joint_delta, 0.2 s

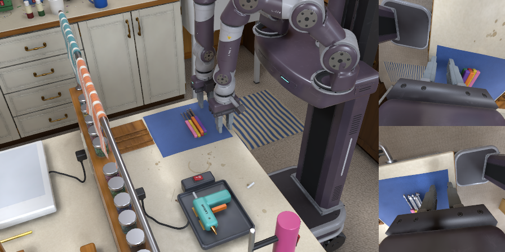R joints -8 31 37 110 2 2 -85, 344 -150 821, 0 0 -100, -100 -2 0, 28. L joints -33 42 21 110 -2 8 -55, 340 12 824, 0 1 -100, 100 2 0, 28. Torso joints 728. Base. Camera 823 1033 1780, -25 -72 -64, -93 36 -4

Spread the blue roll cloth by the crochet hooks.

R499501507495456496546500 L501505502497498495501500 B500500500
